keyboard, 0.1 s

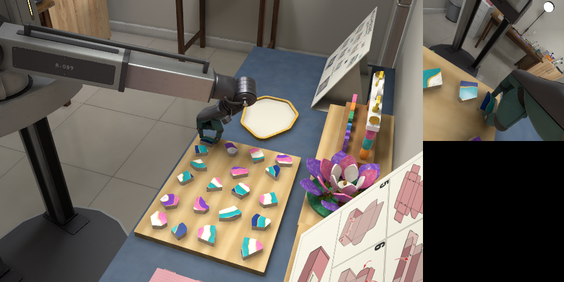R -9 843 1087, -1 100 0, -88 -1 47, 15, tips 15 23 122, 14 72 123, 6 33 78, -8 29 71, -16 30 61. Base. Camera 1682, 0 62 79, 100 0 0

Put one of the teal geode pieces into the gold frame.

> r1 x15 middle 0 0 -1 ring 0 0 -1
